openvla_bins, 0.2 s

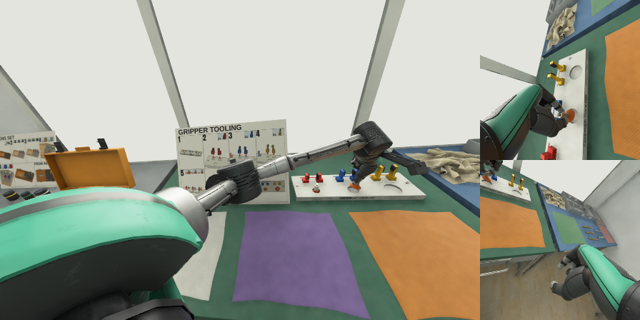R 473 232 70, 13 84 53, 74 -43 51, 15, tips 15 26 124, 15 69 125, 6 43 74, -10 41 66, -21 39 60. L 399 68 543, -4 75 66, -84 33 -42, 1, tips 16 -35 124, 16 -57 125, 7 -45 63, -10 -43 56, -22 -42 51. Base. Head 49 26. Camera 1281, -12 -84 -53

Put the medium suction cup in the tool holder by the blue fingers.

128 128 128 128 128 128 40 128 128 128 128 128 128 128 128 128 128 128 128 128 128 128 128 129 130 128 128 128 0 128 128 128 128 128 128 128 128 128 128 128 128 128 128 128 128 128 128 128 128
